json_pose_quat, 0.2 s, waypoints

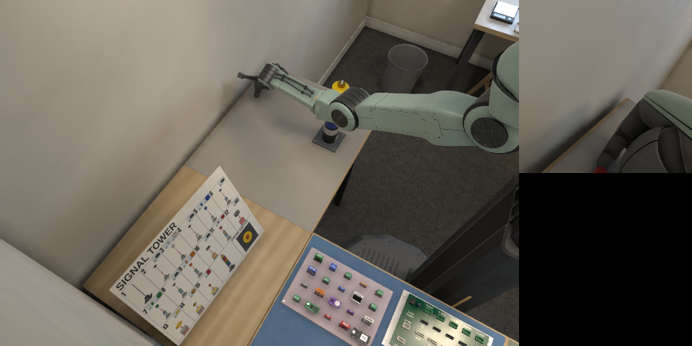R 796 -316 18, 25 6 -97, 24 -97 0, 1, tips 20 41 148, 22 70 149, 8 52 79, -13 49 71. Base. Camera 264 647 1178, 25 -46 -85, -88 -47 -1
{"arm": {"position": [0.796, -0.316, 0.018], "rotation": [0.016, -0.984, -0.120, -0.129], "gripper": 0.001, "thumb": [0.020, 0.041, 0.148], "index": [0.022, 0.070, 0.149], "middle": [0.008, 0.052, 0.079], "ring": [-0.013, 0.049, 0.071]}, "base": [0.000, 0.000, 0.000]}

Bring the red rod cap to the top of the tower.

{"arm": {"position": [0.796, -0.316, 0.025], "rotation": [0.016, -0.984, -0.120, -0.128], "gripper": 0.000, "thumb": [0.020, 0.049, 0.146], "index": [0.023, 0.062, 0.147], "middle": [0.008, 0.053, 0.076], "ring": [-0.013, 0.050, 0.068]}}
